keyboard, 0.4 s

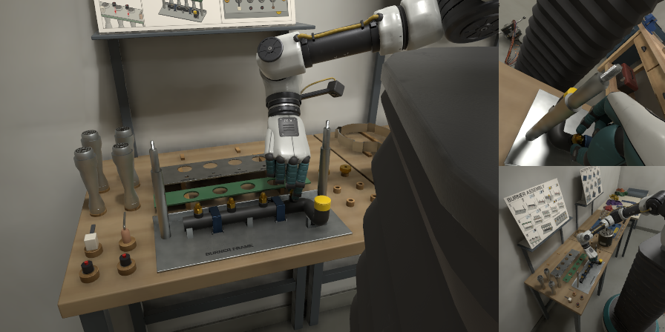R 77 336 582, -1 100 -1, 5 0 -100, 6, tips 13 31 124, 16 61 125, 7 44 67, -10 40 59, -22 40 54. Base. Camera 393, -1 44 90, 100 2 0

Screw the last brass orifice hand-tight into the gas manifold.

> f1 q20 x6 thumb 2 7 -1 index 1 -6 -1 middle 0 -1 5 ring 0 0 5 little 0 -1 4
